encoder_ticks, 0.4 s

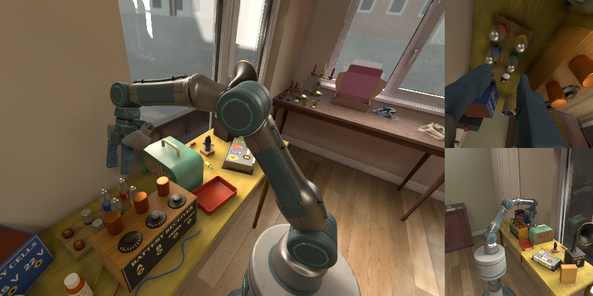R joints 9 33 72 20 79 -95, 655 -15 1176, 0 33 -94, -99 14 5, 46. Torso joints 224. Base. Camera 227 395 1645, 19 -81 -56, -95 -29 9
2149,2424,2862,2270,2944,972,46,224,0,0,2048

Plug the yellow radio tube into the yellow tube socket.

2165,2493,2829,2240,3014,618,46,224,0,0,2048
